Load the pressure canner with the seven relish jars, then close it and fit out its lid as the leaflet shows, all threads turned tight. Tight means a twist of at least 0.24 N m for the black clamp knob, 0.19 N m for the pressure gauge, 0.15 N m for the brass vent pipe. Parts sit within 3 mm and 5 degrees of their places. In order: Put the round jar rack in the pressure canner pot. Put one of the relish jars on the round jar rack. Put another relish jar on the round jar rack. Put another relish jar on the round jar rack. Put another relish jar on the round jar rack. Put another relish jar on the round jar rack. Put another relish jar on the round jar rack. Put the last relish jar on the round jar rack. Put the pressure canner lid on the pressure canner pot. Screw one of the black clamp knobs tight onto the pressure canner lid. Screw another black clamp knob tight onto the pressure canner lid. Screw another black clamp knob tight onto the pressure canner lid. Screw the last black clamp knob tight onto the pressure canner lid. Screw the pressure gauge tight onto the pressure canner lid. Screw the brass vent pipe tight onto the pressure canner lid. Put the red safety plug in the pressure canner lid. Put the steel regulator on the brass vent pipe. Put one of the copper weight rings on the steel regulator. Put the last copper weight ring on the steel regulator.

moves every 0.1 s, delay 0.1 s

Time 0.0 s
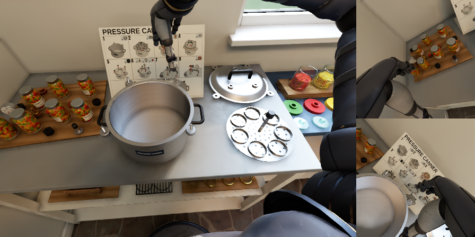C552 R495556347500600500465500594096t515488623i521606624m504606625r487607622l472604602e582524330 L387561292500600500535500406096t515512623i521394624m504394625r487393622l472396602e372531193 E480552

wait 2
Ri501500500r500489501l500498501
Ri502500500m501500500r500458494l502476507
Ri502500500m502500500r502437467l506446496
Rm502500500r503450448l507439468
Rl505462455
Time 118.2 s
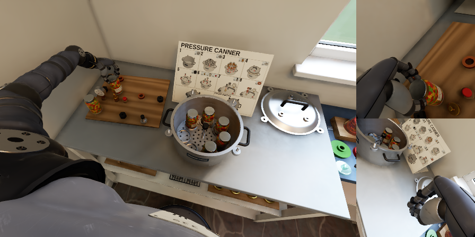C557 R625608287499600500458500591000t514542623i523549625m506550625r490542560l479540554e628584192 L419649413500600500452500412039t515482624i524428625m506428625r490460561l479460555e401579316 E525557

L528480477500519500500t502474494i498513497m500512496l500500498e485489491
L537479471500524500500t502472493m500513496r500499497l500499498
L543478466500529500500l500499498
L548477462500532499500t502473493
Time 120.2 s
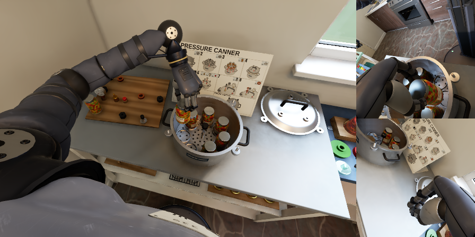C557 R624609288499600500458500591000t514542623i523549625m506550625r490542560l479540554e627584193 L508619344500600500447500585038t515482624i523428625m506428625r489457556l478458551e430585332 E525557

L499551500500500500500
L499536500
L500520499
L501507499
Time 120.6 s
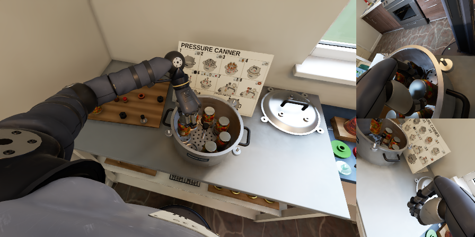C557 R625608287499600500458500591000t514542623i523549625m506550625r490542560l479540554e628584192 L509641343500600499450500586038t515482624i523428625m506428625r489457556l478458551e433593328 E525557

hold
hold
hold
L499506500
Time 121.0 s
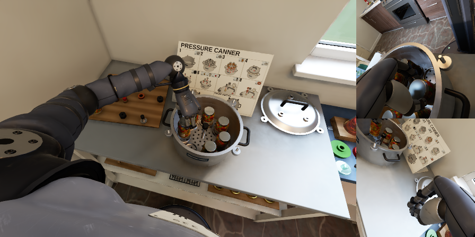C557 R625609288499600500458500591000t514542623i523549625m506550625r490542560l479540554e627584193 L509643343500600500450500586038t515482624i523428625m506428625r489457556l478458551e433593328 E525557

L499512501501500500500
L500515500t501473493i499513497
L500513500
L500511499
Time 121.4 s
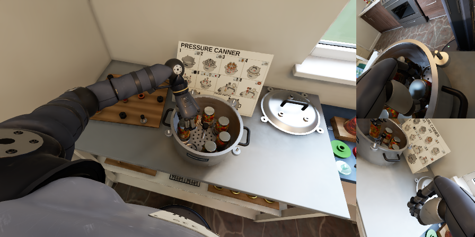C557 R625609288499600500458500591000t514542623i523549625m506550625r490542560l479540554e627584193 L509648343500600500450499586038t515482624i524428625m506428625r489457556l478458551e433595326 E525557

L499509500
hold
L500501500
hold
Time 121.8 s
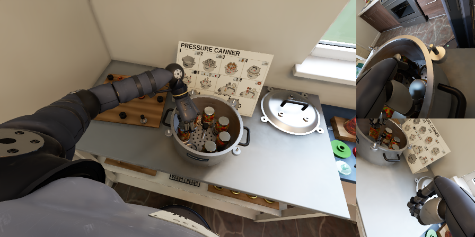C557 R625609288499600500458500591000t514542623i523549625m506550625r490542560l479540554e628584193 L509652343500600500450499586038t515482624i524429625m506428625r489457556l478458551e434596326 E525557

hold
L500500499t501479496i499510498m500510497
Lt500493499i500503499m500503499
Lt500501500i500499500m500499500
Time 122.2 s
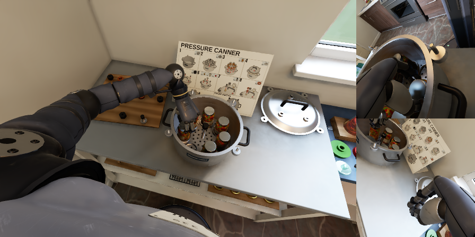C557 R625609288499600500458500591000t514542623i523549625m506550625r490542560l479540554e628584193 L509652343500600501450499586039t515482624i524428625m506428625r489457556l478458551e434596326 E525557

Lt500502500i500498500m500498500
Lt500503500i500497500m500497500
Lt500503500i500496500m500496500
Lt500507500i500491500m500491500r500502504l501502503
Lt500505500l501503505
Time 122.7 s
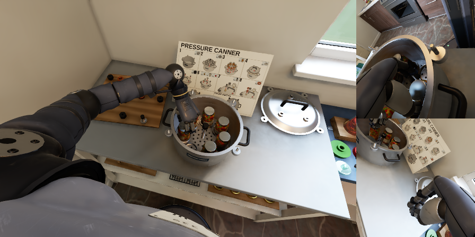C557 R625609288499600500458500591000t514542623i523549625m506550625r490542560l479540554e628584193 L509652343500600501450499586048t515486624i524424625m506423625r490457556l478458551e434596326 E525557

Lt500503500r500502507l500501503
Lr500500504l500501505
Lt501499500i499499500r500500504
Ll501501504
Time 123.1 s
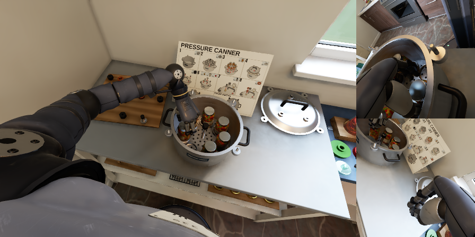C557 R625609288499600500458500591000t514542623i523549625m506550625r490542560l479540554e628584193 L509652343500600501450499586059t514491624i524417625m506417625r490459563l478461557e434596326 E525557

Lr500500502l501500502
hold
Lr500501501
L500498500
L499489500r500501501
L499478501500499499500
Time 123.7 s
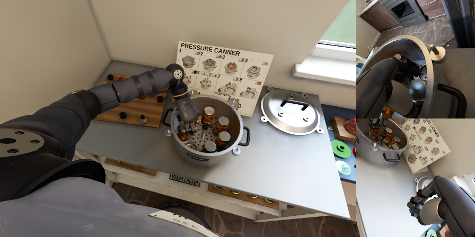C557 R625609288499600500458500591000t514542623i523549625m506550625r490542560l479540554e628584193 L509651343500600501450499586058t515490624i523417625m506416625r490460566l479461559e433596326 E525557

L496463501500496500500e487485506
L490455503500491500500
L481463506500482500500
L472480509499474500500
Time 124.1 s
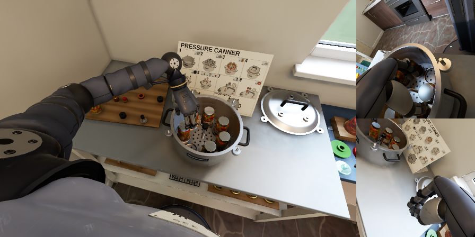C557 R625609288499600500458500591000t514542623i523549625m506550625r490542560l479540554e627584193 L507638344500600501444499583058t515490624i523417625m506416625r490460566l479461559e428591328 E525557

L466494511499469500500
L464501513500467500500
L464504513500467500500
L465504512500467500500
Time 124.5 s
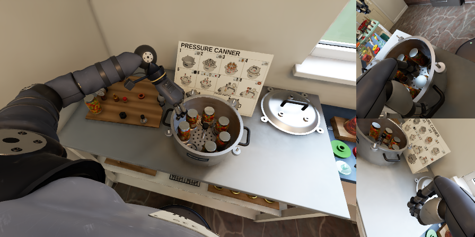C557 R625608288499600500458500591000t514542623i523549625m506550625r490542560l479540554e628584193 L492633349500600501412499547058t515490624i523417625m506416625r490460566l479461559e406584318 E525557

L466504512500467500500
L466504512500466500500
L465504512500466500500
L464504512500467500500
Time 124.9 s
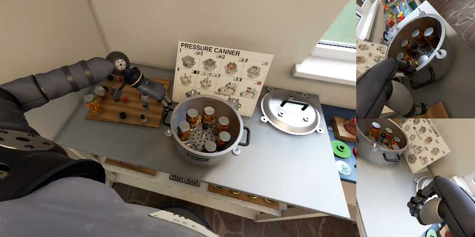C557 R625609288499600500458500591000t514542623i523549625m506550625r490542560l479540554e627584193 L479635353500600500400500505058t515490624i523417625m506416625r490460566l479461559e393576310 E525557

L465504513500467500500
L465503513500467500500
L465503512500466500500
L465504512500466500500
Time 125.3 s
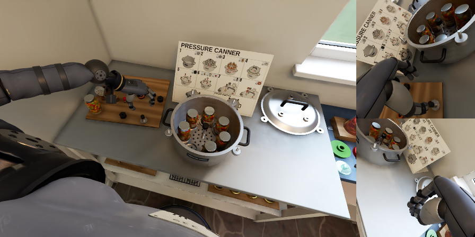C557 R625609288499600500458500591000t514542623i523549625m506550625r490542560l479540554e628584193 L462636359500600500412500452058t515490624i523417625m506416625r490460566l479461559e383558302 E525557

L466504512500466500500
L466504512500466500500
L465504513500466500500
L465504513500466500500
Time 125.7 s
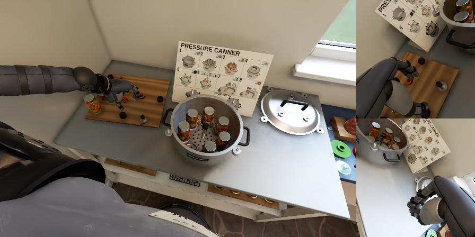C557 R625609288499600500458500591000t514542623i523549625m506550625r490542560l479540554e628584193 L447638364500600500445500416058t515490624i523417625m506416625r490460566l479461559e381548300 E525557

L465503513501466500500
L465503513501466500500
L465503513500466500500
L465504513500466500500
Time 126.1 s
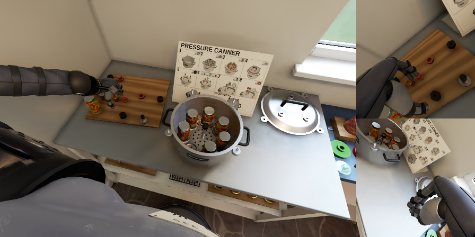C557 R625609288499600500458500591000t514542623i523549625m506550625r490542560l479540554e628584193 L434640369500600500485500401058t515490624i523417625m506416625r490460566l479461559e381546300 E525557

L465505513500466500500
L465504512500466501500
L466504512500466501500
L466504512500467500500
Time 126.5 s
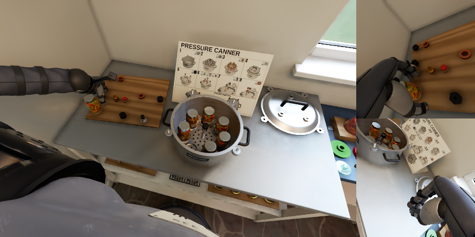C557 R625609288499600500458500591000t514542623i523549625m506550625r490542560l479540554e628584193 L417641375500600500541500409058t515490624i523417625m506416625r490460566l479461559e381552301 E525557

L467504512500468500500
L468503511500469501500
L473503510500474501500
L478503508500479500500
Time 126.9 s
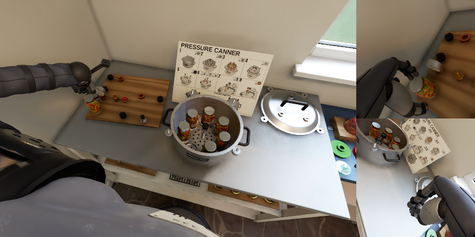C557 R625609288499600500458500591000t514542623i523549625m506550625r490542560l479540554e628584193 L405643379500600500574500433058t515490624i523417625m506416625r490460566l479461559e383558302 E525557

L486503505500486500500
L491504503500491500500e504505505
Le502501503
hold
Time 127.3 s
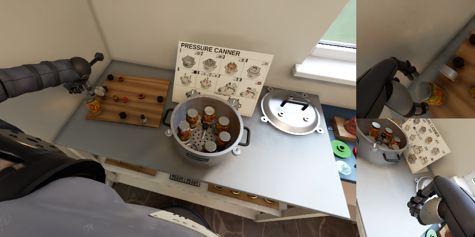C557 R625609288499600500458500591000t514542623i523549625m506550625r490542560l479540554e628584193 L398645382501600500588499453058t515490624i523417625m506416625r490460566l479461559e385563304 E525557

hold
hold
L499508499
L499515499
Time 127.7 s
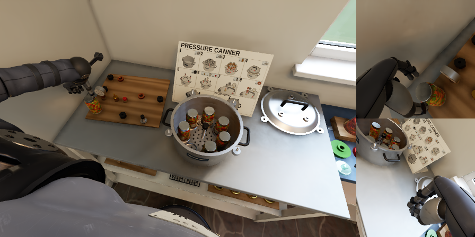C557 R625608288499600500458500591000t514542623i523549625m506550625r490542560l479540554e628584193 L398645382500600500588500453058t515490624i523417625m506416625r490460566l479461559e385563304 E525557

L499519499
L499517499
L500510499
hold
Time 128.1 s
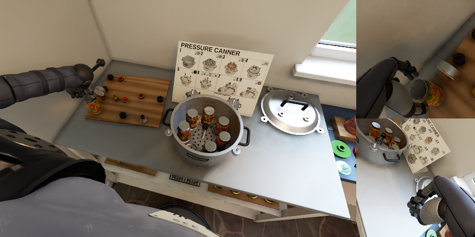C557 R625608288499600500458500591000t514542623i523549625m506550625r490542560l479540554e628584193 L397652381500600500588500453058t515490624i523417625m506416625r490460566l479461559e386568304 E525557

hold
Rt500503500 L500500500
Lt500496500i500504500m500504500
Lt500495500i500505500m500505500
Li500505500m500505500
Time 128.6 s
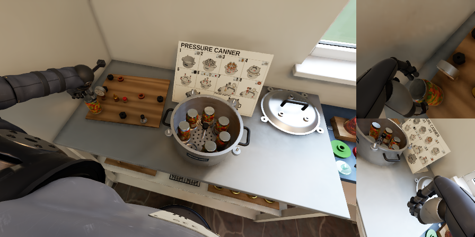C557 R625608288499600500458500591000t514542624i524550626m506551625r490542560l479540554e628584193 L397652382500600500588500453052t515487625i523420625m506420625r490460566l479461559e386568305 E525557

Lt500496500i500505500m500505500
Lt500496500i500505500m500505500
Lt500496500i500505500m500505500
Lt500501500i500505500m500505500
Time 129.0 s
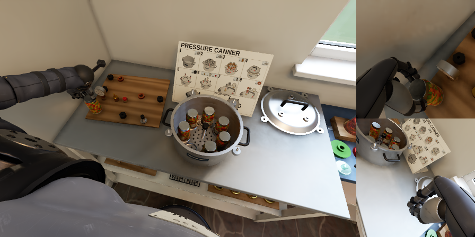C557 R625608288499600500458500591000t514542624i524550626m506551625r490542560l479540554e628584193 L397652382500600500588500453043t515483625i523426625m506425625r490460566l479461559e386568305 E525557

Li501500500m500502500
Lt500489498i500504499m500504498r500500499l500500499
Lt501476495i499508498m500508497r500500497l500500497
L501499499t502470492i498514497m500513495l501500497
L502494499500502501500t502472493m500514496r500500497
L506489498500505501500t502472493i498515497m500515495r500500497l501499498
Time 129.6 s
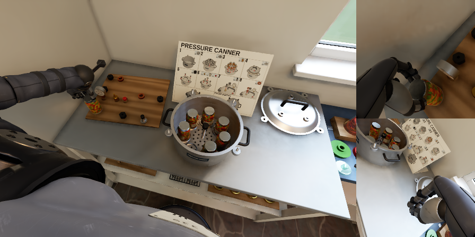C557 R625608288499600500458500591000t514542624i524550626m506551625r490542560l479540554e628584193 L397652381500600500588500452039t515481624i524427625m506427625r490460563l479461557e386567304 E525557

L513487496500510500500l501500498
L520486493500516499500r500500497l500500498
L528484490500522500500r500499497l500500498
Rm500498499 L534482487500527500500
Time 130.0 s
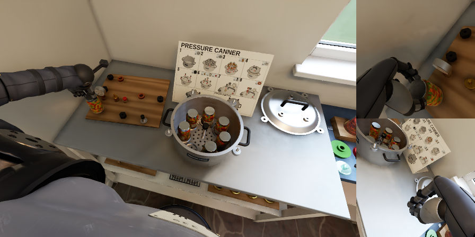C557 R625608287499600500458500591000t514542624i524550626m506551625r490542560l479540554e628584192 L403648380500600500580500440038t515481624i524428625m506428625r490460561l479461555e385563303 E525557

L538481486500531500500r500499498l500499498
L539480486500532499500
L540481486500532499500
L540480486500532500500r500499499l500499499
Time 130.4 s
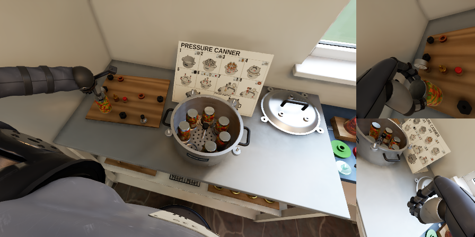C557 R625608288499600500458500591000t514542624i524550626m506551626r490542560l479540554e628584193 L418641374500600500548500412038t515481624i523428625m506428625r490459558l478460552e382552301 E525557

L540480486500533500500
L540480487500533499500
L541480487500533499500t502471492r500499499
L541480486500532499500
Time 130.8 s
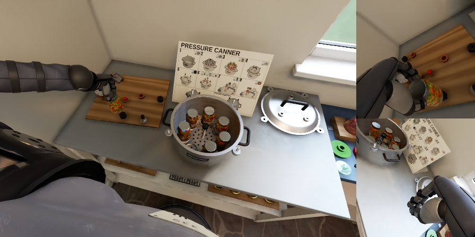C557 R625608288499600500458500591000t514542624i524550626m506551626r490542560l479540554e628584193 L437632368500600500495500400038t515481624i523428625m506428625r490458557l478459551e381544299 E525557

L540480486499532500500
L540480486499532500500
L540481486500533499500
L540481486500533499500
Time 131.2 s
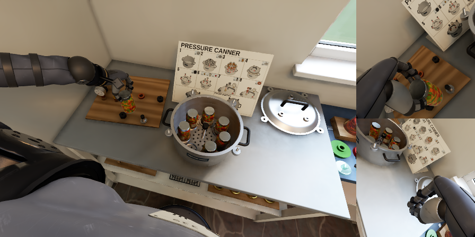C557 R625608288499600500458500591000t514542624i524550626m506551626r490542560l479540554e628584193 L454624362500600499450499413038t515481624i523428625m506428625r490458556l478459551e381544300 E525557

L540482485500533500500
L539482483500533500500
L538484482500533499500
L538485481500533499500
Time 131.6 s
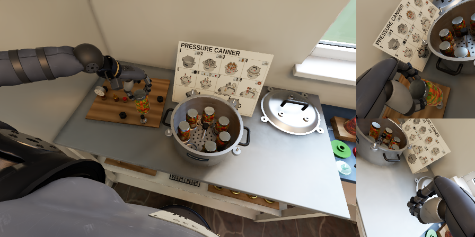C557 R625608288499600500458500591000t514542624i524550626m506551626r490542560l479540554e628584193 L471616355500600500416499446038t515481624i524428625m506428625r490458556l478459551e384558303 E525557

L537487479500533500500
L537487478500533500500
L536488477500533500500
L536489476500533500500
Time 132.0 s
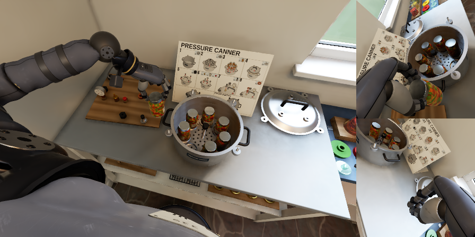C557 R625608288499600500458500591000t514542624i524550626m506551626r490542560l479540554e628584193 L487611347500600500400500491038t515481624i524428625m506428625r490458556l478459551e395575313 E525557

L535491475500533500500
L534492474500533500500
L534492473500532500500
L534494474500531500500
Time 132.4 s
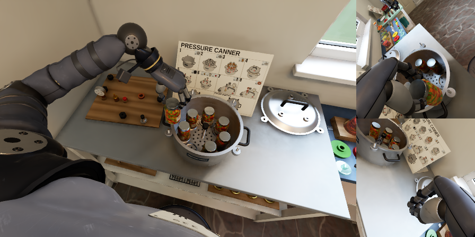C557 R625608288499600500458500591000t514542624i524550626m506551626r490542560l479540554e628584193 L502608336499600500408499539038t515481624i524428625m506428625r490458556l478459551e414584324 E525557

L531507475500530500500
L527524478500526500500
L519543485499518500500e521517498
L510556492499509500500
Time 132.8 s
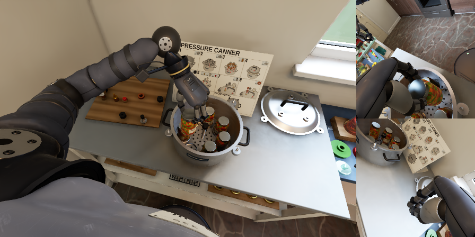C557 R625609288499600500458500591000t514542624i524550626m506551626r490542560l479540554e627584193 L513611327499600500429499570038t515481624i524428625m506428625r490458556l478459551e427589328 E525557

L502560497500503499500
L499555499
L499541500
L500526499
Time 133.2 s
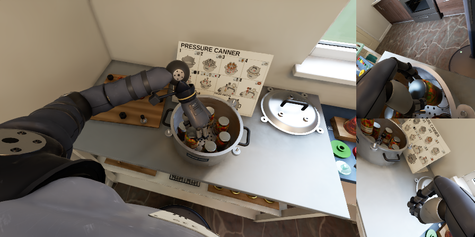C557 R625609288499600500458500591000t514542624i524550626m506551626r490542560l479540554e628584193 L516638325500600500435500576038t515481624i523428625m506428625r490458556l478459551e429599322 E525557

L500512499
hold
hold
Rt501502499
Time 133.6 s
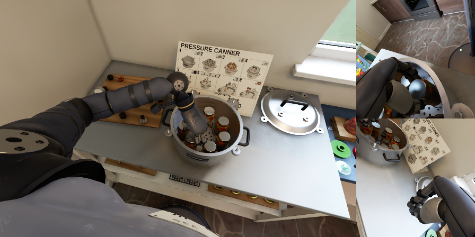C557 R625609288499600500458500591000t514542624i524550626m506551626r490542560l479540554e627584193 L516643325500600500435500576038t515481624i523428625m506428625r490458556l478459551e429600321 E525557

hold
hold
Rt500502499 L501506501500500501500
L502513501
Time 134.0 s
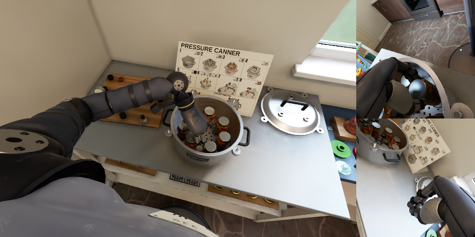C557 R625609288499600500458500591000t514542623i524550626m506551626r490542560l479540554e627584193 L516643325500600500435500576038t515481624i523428625m506427625r490458556l478459551e429600321 E525557

L501515500
L500513500
L500512500
L500510499
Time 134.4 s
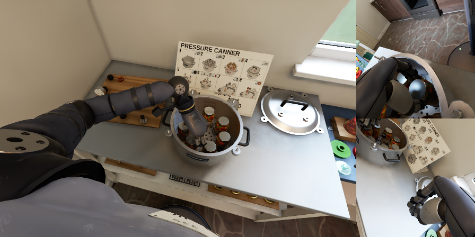C557 R625609288499600500458500591000t514542623i524550626m506551626r490542560l479540554e627584192 L516650325499600500435500576038t515481624i523428625m506428625r490458556l478459551e430602320 E525557

L500505499
Li499514496m499514496r499499499
L500499500
hold
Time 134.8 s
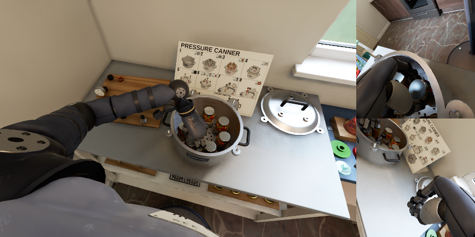C557 R625609288499600500458500591000t514542623i524550626m506551626r490542560l479540554e627584193 L516652325499600500435500576038t515481624i524428625m506427625r490458556l478459551e430602319 E525557

Lt502478495i499510498m500510497
L500500500t501492499i499504499m500503499
Lt500501500i500499500m500499500
Lt500502500i500498500m500498500
